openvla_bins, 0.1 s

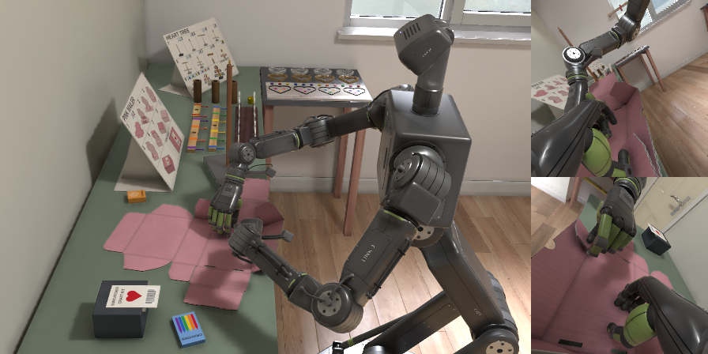R -104 151 1683, -4 87 49, -39 43 -81, 30, tips 15 25 124, 21 69 125, 4 69 125, -12 70 122, -28 72 109. L -21 193 1581, 9 63 77, 4 77 -64, 29, tips 16 -17 107, 16 -77 108, 6 -44 74, -10 -40 66, -21 -39 59. Base. Camera 1755, 4 -87 -49

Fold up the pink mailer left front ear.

128 128 128 128 128 128 87 128 128 128 128 128 128 128 128 128 128 128 128 128 128 128 129 129 129 128 129 128 75 128 128 128 128 128 128 128 128 128 128 128 128 128 128 128 128 128 128
